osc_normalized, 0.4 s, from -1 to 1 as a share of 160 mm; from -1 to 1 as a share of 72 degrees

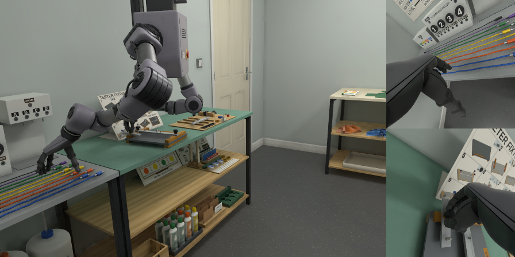R 305 -356 74, 0 1 -100, 72 -69 -1, 21, tips 12 27 124, 22 62 125, 5 65 126, -11 40 59, -27 39 53. L 321 390 133, 0 0 -100, -100 0 0, 96, tips 15 12 123, 26 -105 124, 5 -106 125, -16 -106 122, -40 -102 103. Base. Camera -267 1375 541, 11 -96 -26, -99 -10 -4

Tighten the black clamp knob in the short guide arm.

[0.002, 0.003, -0.001, -0.001, -0.001, 0.153, 0.39, 0.009, -0.014, 0.002, 0.001, 0.025, 0.000, 0.000, 0.011, 0.000, 0.001, 0.001, 0.018, 0.000, -0.004, 0.012, 0.000, 0.000, 0.000, 0.000, 0.000, 0.000, -1.00, 0.000, 0.000, 0.000, 0.000, 0.000, 0.000, 0.000, 0.000, 0.000, 0.000, 0.000, 0.000, 0.000, 0.000, 0.000, 0.000, 0.000, 0.000]
